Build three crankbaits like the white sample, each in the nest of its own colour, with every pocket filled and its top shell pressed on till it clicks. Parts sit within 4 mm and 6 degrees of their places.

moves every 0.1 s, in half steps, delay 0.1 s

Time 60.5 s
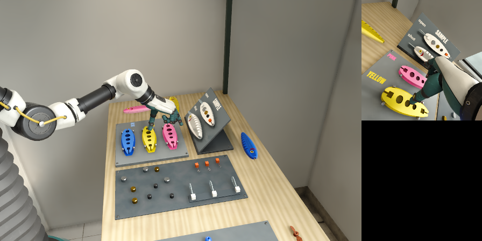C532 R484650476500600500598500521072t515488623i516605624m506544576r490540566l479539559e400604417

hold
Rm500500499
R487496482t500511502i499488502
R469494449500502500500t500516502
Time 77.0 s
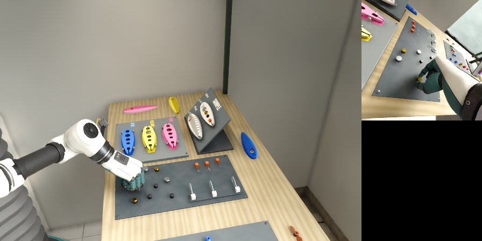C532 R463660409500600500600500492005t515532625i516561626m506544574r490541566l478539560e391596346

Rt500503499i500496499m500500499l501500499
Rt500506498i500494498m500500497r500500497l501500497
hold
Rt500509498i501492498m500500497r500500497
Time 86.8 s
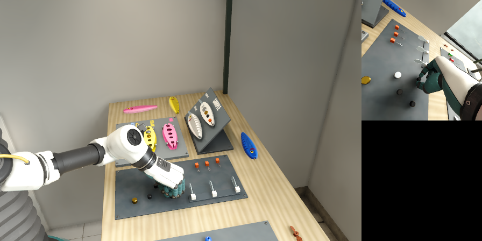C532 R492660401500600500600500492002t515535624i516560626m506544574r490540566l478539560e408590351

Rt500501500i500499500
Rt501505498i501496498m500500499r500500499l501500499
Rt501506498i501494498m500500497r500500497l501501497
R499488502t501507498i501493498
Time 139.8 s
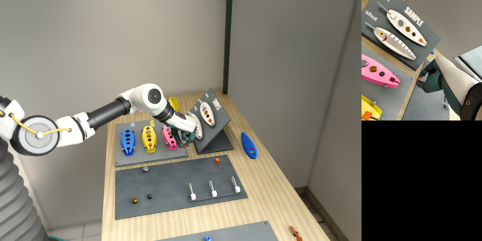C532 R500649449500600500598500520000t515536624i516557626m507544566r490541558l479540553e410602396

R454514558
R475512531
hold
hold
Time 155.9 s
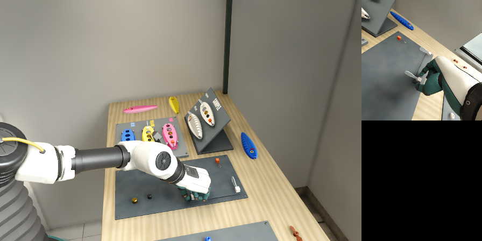C532 R508659398497599514597500523013t515527625i515566625m507543574r490540566l479539559e417583353

hold
R497502500t500506500i501495500
hold
Ri501495500
R494500501t500505500i500494500
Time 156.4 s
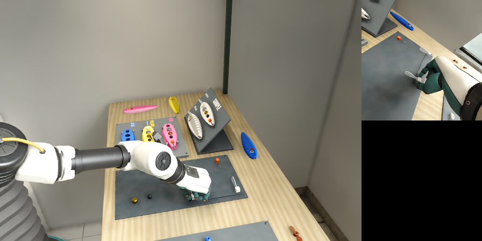C532 R508659398497599514597499523006t515532625i516563626m506544574r490540566l479539559e417583354

R493488499t500500499i500494500
R493470502i500493500
R495446516t500499500i501493500
R490436538498500499500t501506499i501496498
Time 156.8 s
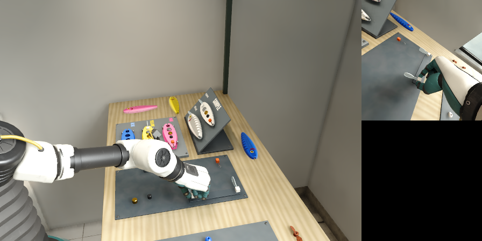C532 R508656399497599514597500523004t515532624i516557626m506544574r490540566l479539559e417581352

R479454571496502499500t501511498i501494497m500500497r500500497l500501498
R473476598496502499500l501500497
R470492617496502499500t501510498i501493498m500500497r500500497l501500497
R472496621496500499500t501508498i502491497m500500497r500500497l501500498
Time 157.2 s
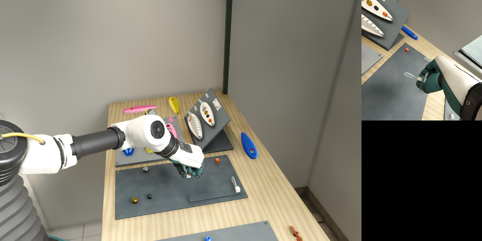C532 R504648413498599511598500522001t515535624i516557626m507544571r490540564l479539557e418581353

R472496621494500501500m500500497r500500497l500500498
R471496620494500501500
R471496620494502498500m500500497r500500497l500500498
R469498619494502498500
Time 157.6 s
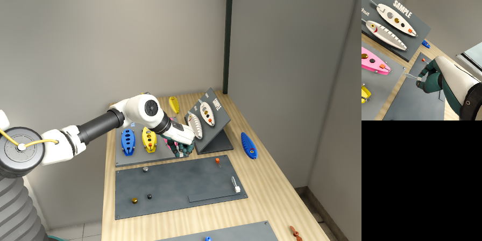C532 R498648436498600508598501521001t515535624i517557626m507544568r490540561l479539555e413597373

R470496617494502498500
R472496616i500492498m500501498r500501499l500501499
R472496618496500499500
R470496617494502498500
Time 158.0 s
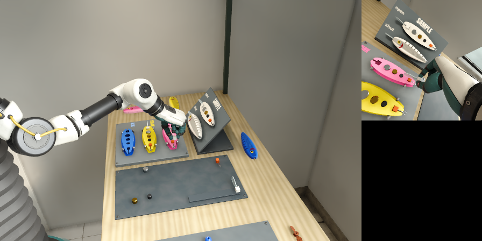C532 R492648460499600504598500520001t515535624i516557626m507544565r490540559l479540553e407604398

R470496617494502498500r499501499l500501499
R470498612
R477508589497500498500
R481518562
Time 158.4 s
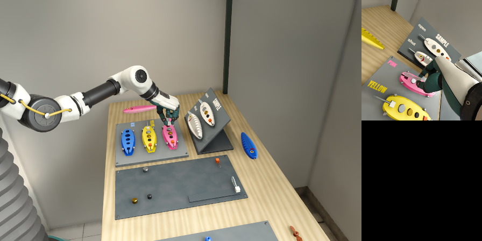C532 R487648483499600501598500519001t515535624i516557626m507545565r490541558l478541552e402601422

R489516532
hold
hold
hold
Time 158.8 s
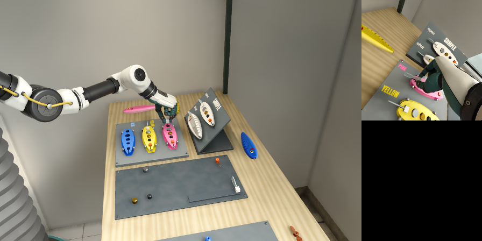C532 R485651489500600500598500519001t515535624i516557626m507545565r490541558l478541552e401598430

hold
hold
R500496497
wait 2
R496496499
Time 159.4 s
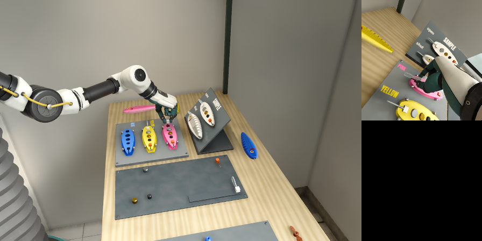C532 R486651488500600500598500519001t515535624i516557626m507545565r490541558l478541552e401598430

hold
hold
R497498498510502500500
R498502493520504501500
R499506489531504499500
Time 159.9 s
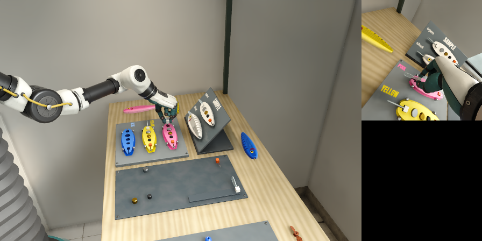C532 R485651488500600502598499519001t515535624i516557626m507545565r490541558l478541552e401599429

R497508490534504499500
R496510492527504498500
R497508498514502498500
R497506500506500499500
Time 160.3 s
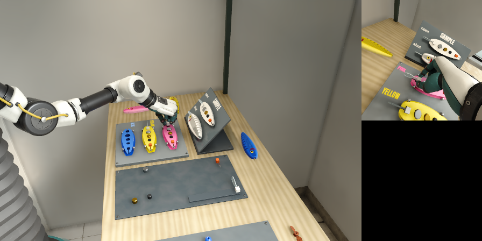C532 R486653487501598522599496516001t515535624i516557626m507545565r490541558l478541552e399603420

hold
hold
hold
Rt501504499i501496499
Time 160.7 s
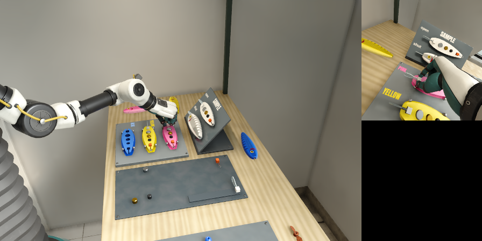C532 R486655488501597525599495516001t515535624i516557626m507545565r490541558l478541552e399604419

Rt499500500i500499500
Rt500498500i500502500
Rt500495500i500504500
Rt500489500i499511499m500500502r500500502l500500502
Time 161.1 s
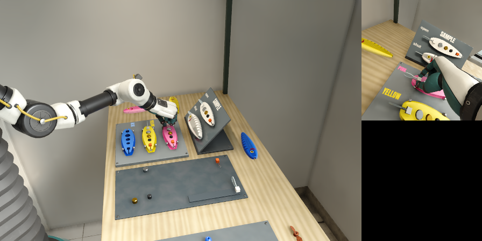C532 R486655487501597524599495516003t515534625i516559627m507545565r490541558l478541552e399604419

Rt500486500i499512499m500498504r501498503
Rt499487499i499508499m500499503r500499506l501497503
Rt500497500i500502500m500498504l501498503
Rt500503500m500499504l501499503
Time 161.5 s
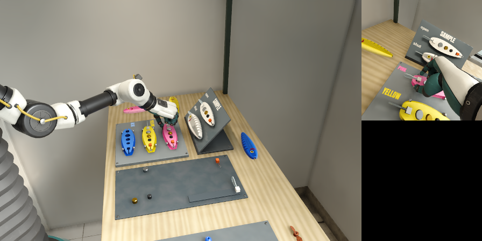C532 R486655487501597524599495516021t515521624i515570625m507543568r490540561l478540554e399604419

Ri500499500r500500502l500500502
R497488500m500500502r500500502l500500502
R497472500m500501502l500500502
R494464485498500499500r500500501
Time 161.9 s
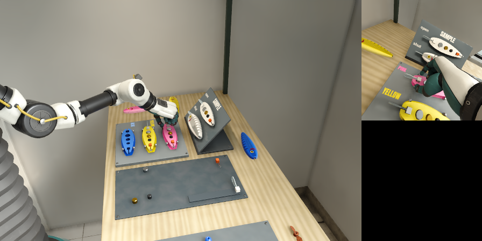C532 R485654487501597524599495515017t515524624i515570626m507542572r490540565l479539558e399604419

R485468458496500499500
R476480427492500501500m499501501
R471488405489498501500
R468494393486498502500
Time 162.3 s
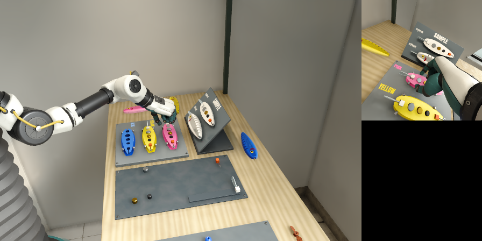C532 R483649480501598522599495515018t515524624i515569626m507543573r490540566l478539559e398607412

R465498387484498500500m500500501
R465498390486500502500
R466498389486500502500l500500501
R468498390486498502500
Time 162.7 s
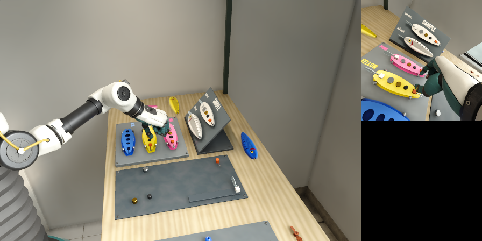C532 R477649458501599512599497517018t515524624i515570626m506543574r490540566l478539559e396610391

R466498391486498502500
R471498402486498502500
R476498422489500501500
R484498449492500501500
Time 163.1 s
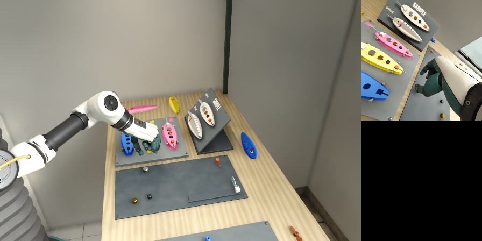C532 R472649436500600503598499518018t515524624i515570626m506543574r490540566l478539560e396605367

R492498478
hold
hold
hold
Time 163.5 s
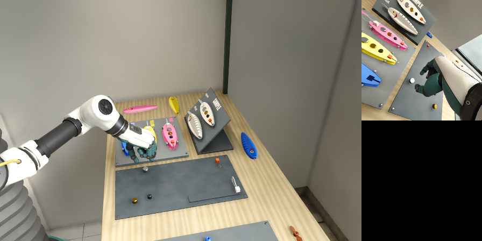C532 R470649429500600500598500518018t515524624i515570626m506543574r490540566l478539560e397601359

hold
hold
R499498504
hold
hold
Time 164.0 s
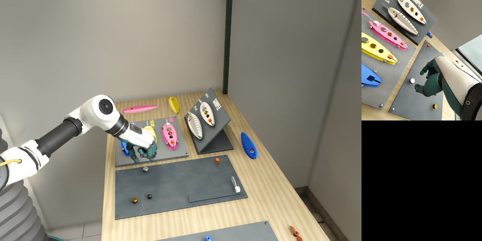C532 R470649429500600500598500518018t515524624i515570626m506543574r490540566l478539560e397602360

hold
R498516503
R498534506
R496542505
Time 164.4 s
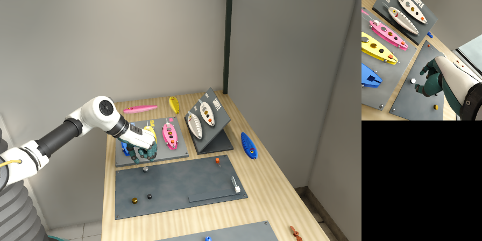C532 R470651429500600500598500518018t515524624i515570626m506543574r490540566l478539560e396602360

R498534506501498498500
R498526503
R499520502
hold
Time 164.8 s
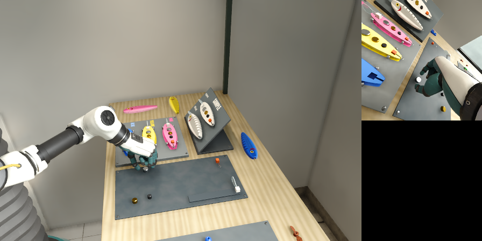C532 R470659430500600500598500519018t515524624i515570626m506543574r490540566l478539560e392606364

hold
R499498502
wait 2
Rt500505500i500495500
hold
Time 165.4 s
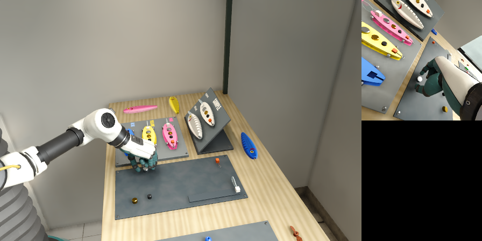C532 R469660430500600500598500519016t515525624i515569626m506543574r490540566l478539560e392606364

Rt500505500i500494500
Rt500504500i500494500
Rt500504500i501494500
Rt500504500i501494500
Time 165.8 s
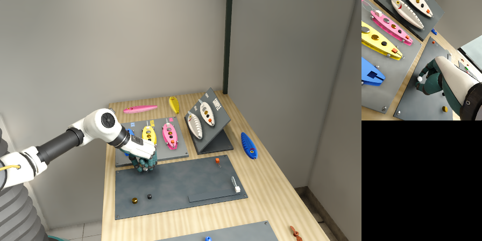C532 R469660430500600500598500519007t515530624i515562626m506543574r490540566l478539560e392606364

Rt499500500i500497500
Rt500504499i500494498m500500499l501500499
Rt501507498i501492497m500500497r500500497l501500497
Rt501508498
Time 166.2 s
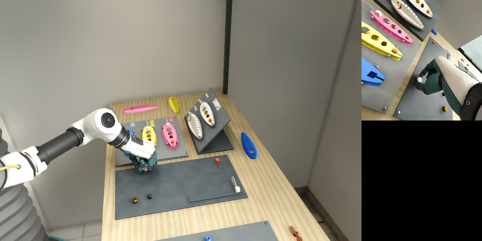C532 R469660430500600500598500519006t515530625i516559626m506544574r490540566l479539559e392606364

Rt501510498i501493498m500500497r500500497l501500497
Rt501509498m500500497r500500497l501500497
R499488502m500500497
R499474502i502491498m500500497r500500497l500500498
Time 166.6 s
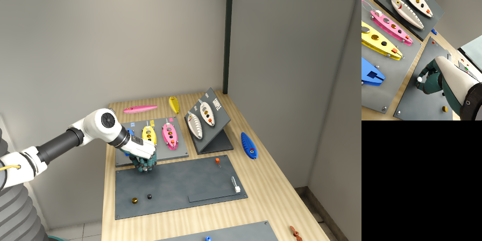C532 R469659430500600500598500519005t515532625i516560626m506544570r490540561l479539555e392606364

R499460502
R499456502m500500497r500501498l500501498
R499458502
R499462502
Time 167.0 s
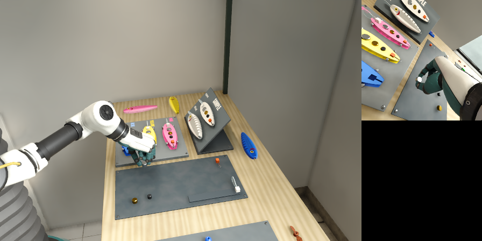C532 R470653430500600500598500519005t515531625i517559626m506544567r490540559l479540553e394604362

R499472502i500492497m500501498r500501499l500501499
R499484502
hold
Rr500501499
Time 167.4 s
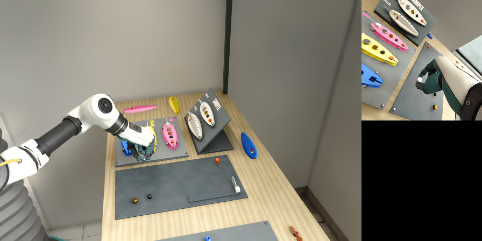C532 R469648430500600500598500519006t515531625i516559626m506545565r490541558l478541552e397602360

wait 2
B498498503
B494495507
B490491512
B486487518
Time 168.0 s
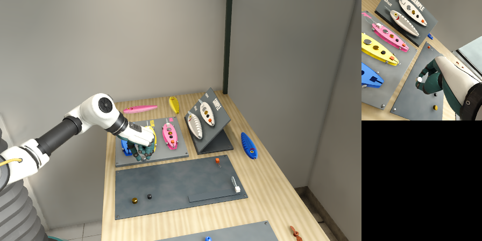C532 R469648431500600500598500520006t515531625i516559626m506545565r490542557l478541552e398602359

B483484523
B479480527
B476477531
B474475534
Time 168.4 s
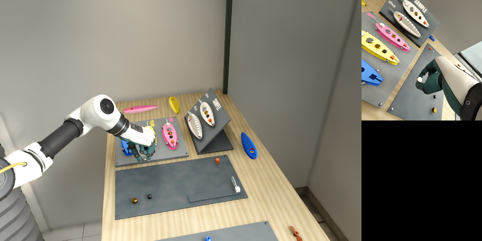C532 R470649430500600500597500526006t515531625i516559626m506545565r490542557l478541552e403602354

B471473538
B469471540
B468469542
B467468543
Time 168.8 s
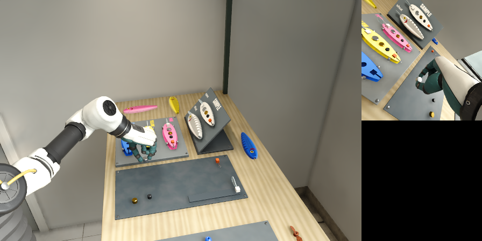C532 R471648430500600500593500538006t515531625i516559626m506545565r490542557l478541552e415602345

B468468543
B468468543
B468469542
B469471541
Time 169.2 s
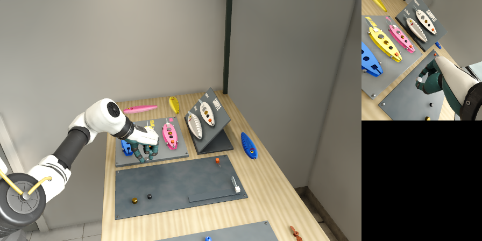C532 R472648429500600500588500548006t515531625i516559626m506545565r490542557l478541552e425602340

B471472539
B473474535
B475476532
B478479529
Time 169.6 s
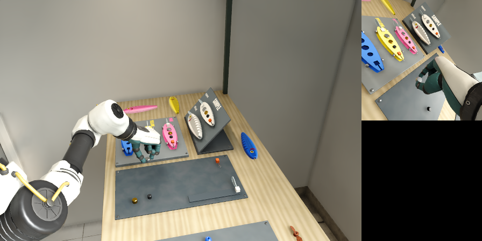C532 R473648429500600500582500558006t515531625i516559626m506545565r490542557l478541552e436602335

B482482525
B485486520
B489490515
B492493510
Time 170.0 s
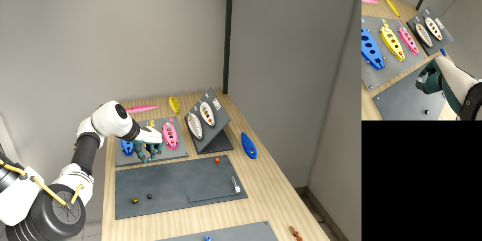C532 R474648429500600500577500564006t515531625i516559626m506545565r490542557l478541552e444602333

hold
hold
hold
hold
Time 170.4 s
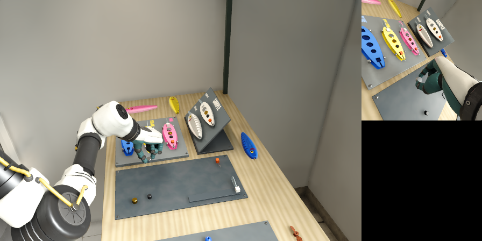C532 R474648429500600500576500565006t515531625i516559626m506545565r490542557l478541552e446602332

hold
hold
hold
hold
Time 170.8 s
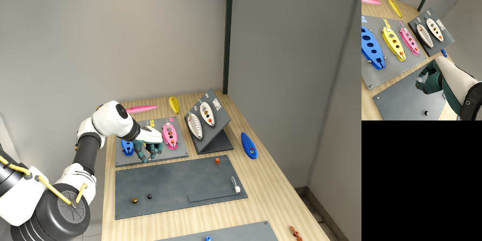C532 R474648429500600500576500565006t515531625i516559626m506545565r490542557l478541552e446602332

hold
R482498532500510500500
R464498564500520500500
R446498593500530500500
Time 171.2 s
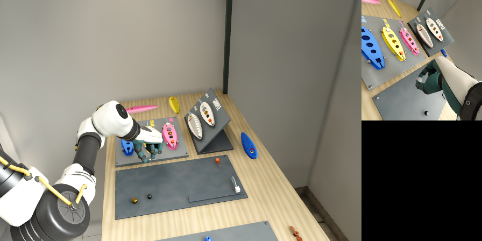C532 R473649431500600500577500564006t515531625i516559626m506545565r490542557l478541552e444604334

R440498603498534499500
R438498609498536499500
R438496609500536500500
R440496608500534500500
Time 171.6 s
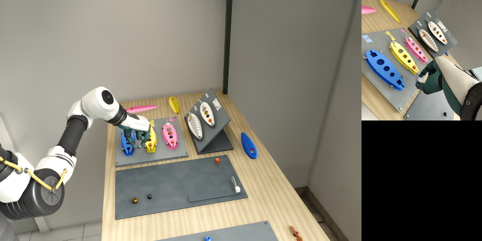C532 R462649450500600500589500545006t515531625i516559626m506545565r490542557l478541552e420613361

R442498602500532500500
R450508585501528498500
R461516561501522498500
R478514531
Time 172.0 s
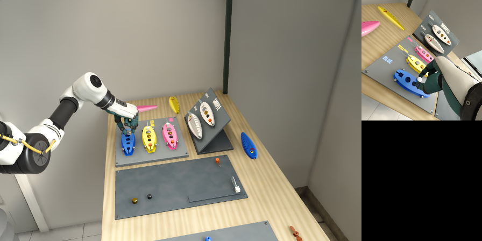C532 R450650472500600500597500522006t515531625i516559626m506545565r490542557l478541552e405604389

hold
hold
hold
hold
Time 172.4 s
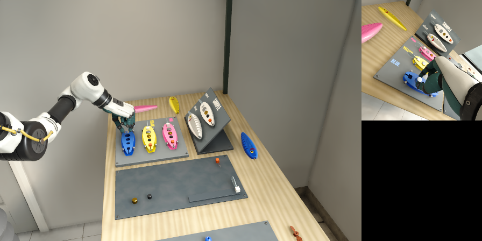C532 R448651475500600500598500519006t515531625i516559626m506545565r490542557l478541552e404603391

hold
hold
R500496497
hold
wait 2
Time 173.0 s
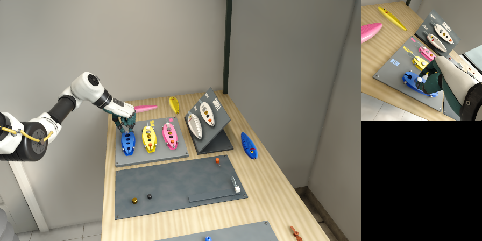C532 R448651474500600500598500520006t515531625i516559626m506545565r490542557l478541552e404603391

R498506496
R498512496
R498514496
R500510497500502500500
